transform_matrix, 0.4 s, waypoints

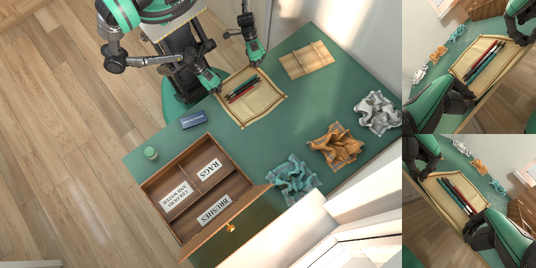R 305 -18 821, 1 -1 -100, 96 26 0, 0, tips 16 42 123, 24 55 125, 6 53 124, -10 43 56, -22 42 51. L 316 193 817, 0 1 -100, -97 26 0, 0, tips 15 -40 125, 25 -49 125, 6 -51 127, -10 -40 63, -21 -39 56. Base. Camera 946 -360 2203, -34 11 -93, 59 80 -12
right matrix: -0.262 0.965 0.007 0.305 0.965 0.262 -0.006 -0.018 -0.008 0.005 -1.000 0.821; gripper: 0.000; thumb: 0.016 0.042 0.123; index: 0.024 0.055 0.125; middle: 0.006 0.053 0.124; ring: -0.010 0.043 0.056; little: -0.022 0.042 0.051
left matrix: -0.259 -0.966 0.001 0.316 -0.966 0.259 0.014 0.193 -0.014 0.003 -1.000 0.817; gripper: 0.000; thumb: 0.015 -0.040 0.125; index: 0.025 -0.049 0.125; middle: 0.006 -0.051 0.127; ring: -0.010 -0.040 0.063; little: -0.021 -0.039 0.056
base: 0.000 0.000 0.000

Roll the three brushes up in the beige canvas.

right matrix: -0.261 0.963 -0.066 0.317 0.965 0.261 -0.006 -0.018 0.012 -0.065 -0.998 0.842; thumb: 0.016 0.049 0.121; index: 0.023 0.051 0.124; middle: 0.006 0.050 0.122; ring: -0.011 0.043 0.056; little: -0.021 0.041 0.051
left matrix: -0.259 -0.963 -0.071 0.324 -0.966 0.259 0.010 0.193 0.009 0.071 -0.997 0.836; gripper: 0.001; thumb: 0.016 -0.055 0.120; index: 0.022 -0.042 0.122; middle: 0.005 -0.042 0.123; ring: -0.010 -0.040 0.058; little: -0.021 -0.040 0.053
